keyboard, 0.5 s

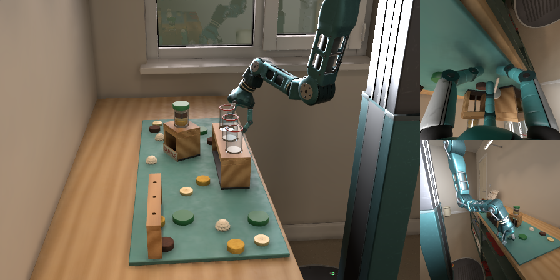R 86 670 1615, -27 87 -42, 50 -25 -83, 29, tips 0 -22 152, 19 11 152, -20 12 152. Base. Camera 703, 0 40 92, 100 0 0

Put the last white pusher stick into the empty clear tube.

> a5 r35 s30 k10 e2 j6 x2 thumb 0 4 -1 index -3 -2 -1 middle 2 -1 -1
